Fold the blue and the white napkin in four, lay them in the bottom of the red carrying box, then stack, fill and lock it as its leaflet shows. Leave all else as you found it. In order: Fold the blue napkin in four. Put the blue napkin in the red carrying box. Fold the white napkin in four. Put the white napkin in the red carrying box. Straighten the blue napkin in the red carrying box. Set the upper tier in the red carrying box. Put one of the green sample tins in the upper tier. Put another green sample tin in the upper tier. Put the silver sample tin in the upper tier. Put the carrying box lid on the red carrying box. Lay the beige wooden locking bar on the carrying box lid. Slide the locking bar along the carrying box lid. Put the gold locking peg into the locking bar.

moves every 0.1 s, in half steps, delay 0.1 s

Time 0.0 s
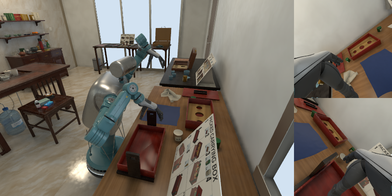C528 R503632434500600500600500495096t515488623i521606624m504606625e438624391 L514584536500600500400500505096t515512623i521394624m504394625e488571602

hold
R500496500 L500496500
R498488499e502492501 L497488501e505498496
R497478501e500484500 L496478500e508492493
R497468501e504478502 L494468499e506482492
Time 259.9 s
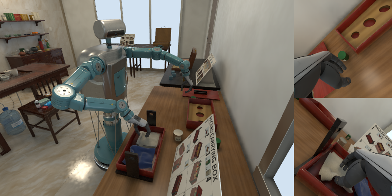C528 R490653426508600499596492473032t515523624i521571625m504570625e400581408 L577643550460591509411459520026t515474624i521432625m504432625e520572595

R482444439501496512500
R472472415504492518500
R466490401504492522500
R467500399504492522500
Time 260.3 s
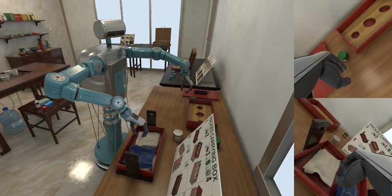C528 R485643412498600500597502477032t515523624i521571625m504570625e397566408 L577643550460591509411459520026t515474624i521432625m504432625e520572595

R472508415504492518500
R478514430502494513500
R481520445
R485520459
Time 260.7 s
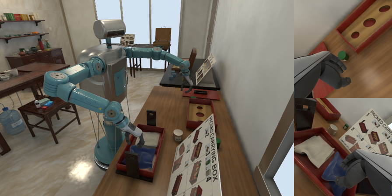C528 R480645395487599502597513481032t515523624i521571625m504570625e397564408 L577643550460591509411459520026t515474624i521432625m504432625e520572595

R491514477
R497506492
hold
hold
R497520501
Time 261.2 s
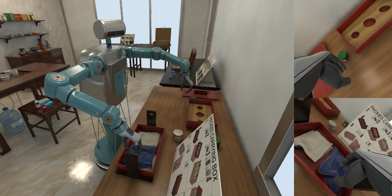C528 R478648391487599502597514482032t515523624i521571625m504570625e398565408 L577643550460591509411459520026t515474624i521432625m504432625e520572595

R497540501502500501500
R497548501
R497544501
R497536501500498500500
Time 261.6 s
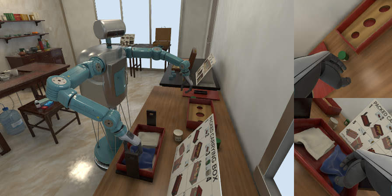C528 R478654391486599503597514482032t515523624i521571625m504570625e398570407 L577643550460591509411459520026t515474624i521432625m504432625e520572595

R498528499
R500516500
hold
hold
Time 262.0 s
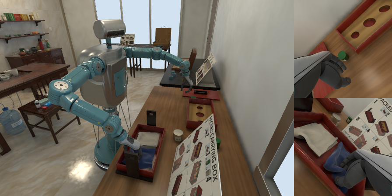C528 R477660391486599503597514483032t515523624i521571625m504570625e399574407 L577643550460591509411459520026t515474624i521432625m504432625e520572595

hold
Rt500501501i500497500m500498501
Rt500504501i500495500m500496501
Ri500495500m500495500
Rt500505500i500494500m500494500
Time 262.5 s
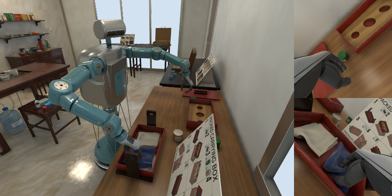C528 R477660391486599503597514483027t515525625i521567626m504567626e399574407 L577643550460591509411459520026t515474624i521432625m504432625e520572595

Rt500506500i500494500m500494500
Ri500494500m500495500
Rt500505500i500494500m500494500
Rt500506500i500494500m500494500
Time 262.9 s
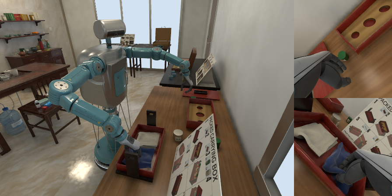C528 R477660391486599503597514483014t516531625i521560626m504560626e399574407 L577643550460591509411459520026t515474624i521432625m504432625e520572595

Rt499506500i500494500m500494500
Rt499506500i500493500m500494500
Rt500506499i500493499m500494499
Rt500507499i500492498m500494499
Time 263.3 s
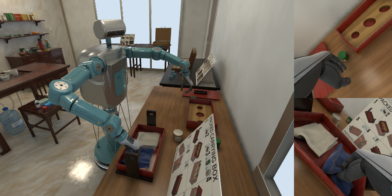C528 R477660391486599503597514483001t515537625i521554626m504553626e399574407 L577643550460591509411459520026t515474624i521432625m504432625e520572595

Ri500495498
Rt501511497i499492497m500496498
Rt502520493i498487495m500494496
Rt503525490i498483493m500492495
hold
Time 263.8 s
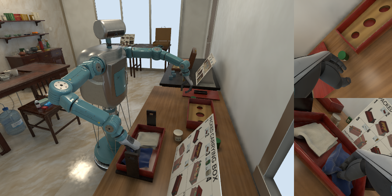C528 R477660391486599503597514483000t514537625i521552626m504552626e399574407 L577643550460591509411459520026t515474624i521432625m504432625e520572595

Rm501492496
hold
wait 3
R503478499
R508456497
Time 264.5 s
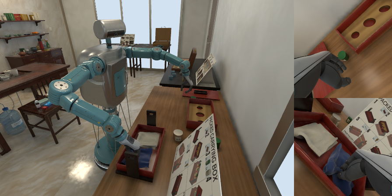C528 R477660391486599503597514483000t513537625i517552626m503552626e399574407 L577643550460591509411459520026t515474624i521432625m504432625e520572595

R513440496498502499500
R515434497499504497500
R523424494499506493500
R529416492499506488500
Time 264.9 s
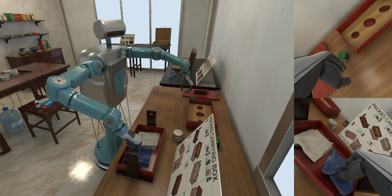C528 R480649391487599502597513481000t513537625i517552626m503552626e398568407 L577643550460591509411459520026t515474624i521432625m504432625e520572595

R534414491498508487500
R537418490498508487500
R544430489497508489500
R549444487497506492500
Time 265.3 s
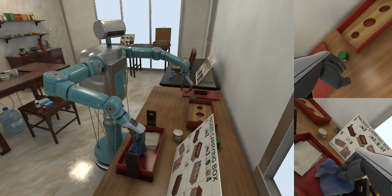C528 R487631389496600501597504476000t513537625i517552626m503552626e397563408 L577643550460591509411459520026t515474624i521432625m504432625e520572595

R555460486e541578494
R559470481e557584498
R564476481498500499500e575578503
R562482485
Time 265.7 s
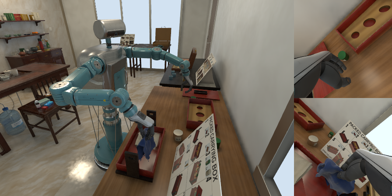C528 R498621386499600500596501473000t513537625i517552626m503552626e405577407 L577643550460591509411459520026t515474624i521432625m504432625e520572595

R555484486
R544488489
R525494495
hold
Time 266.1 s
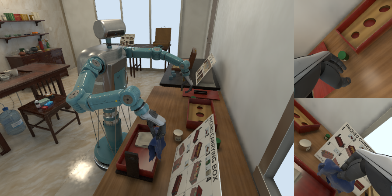C528 R510618383499600500596501473000t513537625i517552626m503552626e420586409 L577643550460591509411459520026t515474624i521432625m504432625e520572595

hold
R498500499
hold
hold
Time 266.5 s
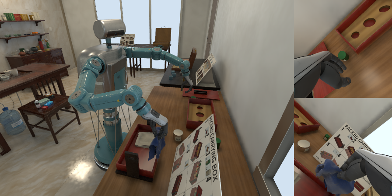C528 R511618383500600500596500473000t513537625i517552626m503552626e421587409 L577643550460591509411459520026t515474624i521432625m504432625e520572595

hold
hold
hold
hold
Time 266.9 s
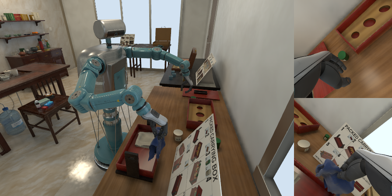C528 R511618382500600500596500473000t513537625i517552626m503552626e421587409 L577643550460591509411459520026t515474624i521432625m504432625e520572595

hold
hold
hold
hold
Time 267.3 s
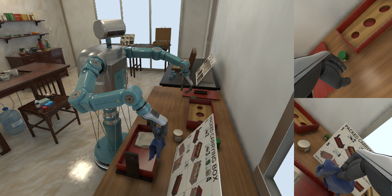C528 R511618382500600500596500473000t513537625i517552626m503552626e421587409 L577643550460591509411459520026t515474624i521432625m504432625e520572595

hold
hold
hold
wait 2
R519506494
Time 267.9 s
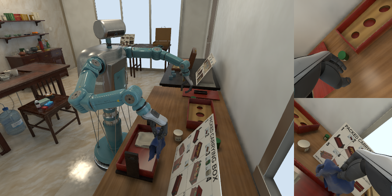C528 R511618382500600500596500473000t513537625i517552626m503552626e421587409 L577643550460591509411459520026t515474624i521432625m504432625e520572595

R537514490
R539526491
R524532492501500498500
R500536500
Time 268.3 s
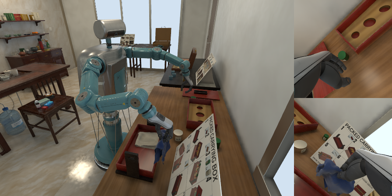C528 R517622381500600500596500473000t513537625i517552626m503552626e428589411 L577643550460591509411459520026t515474624i521432625m504432625e520572595

R476536508499500497500
R456532511497500496500
R445528514
R442528517500500496500
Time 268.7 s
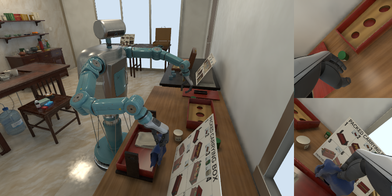C528 R511629382502600499596498473000t513537625i517552626m503552626e421591410 L577643550460591509411459520026t515474624i521432625m504432625e520572595

R442530517500500496500
R445534514500500496500
R450538514500500496500
R451542515
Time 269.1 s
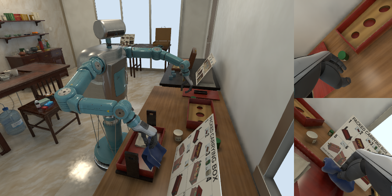C528 R500635385505600499596495473000t513537625i517552626m503552626e405584408 L577643550460591509411459520026t515474624i521432625m504432625e520572595

R451546515499500497500
R454548514
R455548513499500497500
R459548510
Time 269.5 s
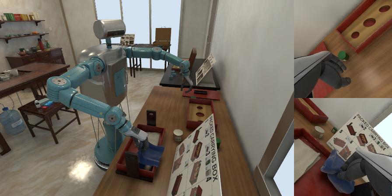C528 R490645388507600498596493473000t513537625i517552626m503552626e399570407 L577643550460591509411459520026t515474624i521432625m504432625e520572595

R461546509501500498500
R468544510501500498500
R471540508
R475536509
